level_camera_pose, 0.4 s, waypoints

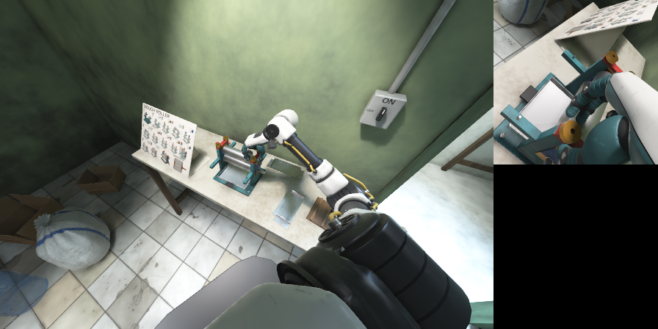R 28 511 512, 0 100 0, -94 0 34, 32, tips 15 23 124, 24 70 125, 7 71 125, -10 40 66, -21 39 60. Base. Head -34 47. Camera 720, 0 73 68, 100 0 0
R507628378500600500406500534032t500500500i500500500m500500500r500500500l500500500 B500500500 E500500

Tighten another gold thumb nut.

Rt500499500i500500501r500500499 E501500
